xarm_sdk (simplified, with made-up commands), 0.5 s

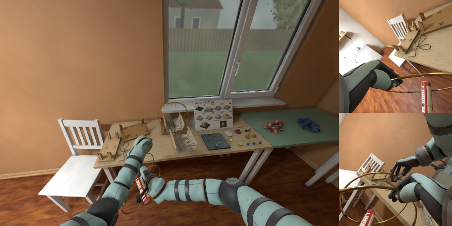R 457 163 939, 29 43 -85, 82 35 46, 0, tips 11 48 99, 17 35 102, 3 37 104. L 538 211 949, 2 -7 -100, -21 -98 6, 0, tips 10 -43 102, 18 -40 104, 3 -44 106. Base. Head 0 32. Camera 87 1 1580, 84 0 -54, 0 -100 0
right.set_servo_cartesian([456.7, 163.5, 938.5, 151.9, -14.8, 120.9])
right.set_gripper_position(0)
right.move_thumb(10.7, 48.4, 99.1)
right.move_index(16.9, 34.7, 102.0)
right.move_middle(2.9, 37.0, 104.1)
left.set_servo_cartesian([537.6, 211.0, 948.5, 176.5, -2.0, -12.0])
left.set_gripper_position(0)
left.move_thumb(9.7, -42.6, 102.4)
left.move_index(18.2, -40.0, 104.4)
left.move_middle(2.8, -44.3, 106.2)
base.move(0.0, 0.0, 0.0)
head.move(0.0, 32.0)

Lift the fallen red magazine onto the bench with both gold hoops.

right.set_servo_cartesian([463.4, 172.5, 987.2, 147.4, -16.4, 124.4])
right.move_thumb(15.7, 60.1, 92.3)
right.move_index(16.3, 25.5, 97.4)
right.move_middle(4.5, 30.6, 100.3)
left.set_servo_cartesian([541.8, 222.0, 996.8, 176.9, -1.8, -9.5])
left.move_thumb(9.7, -52.5, 98.2)
left.move_index(17.2, -34.6, 101.8)
left.move_middle(3.6, -37.0, 102.5)
base.move(-0.1, 0.1, 0.0)
head.move(0.1, 32.1)
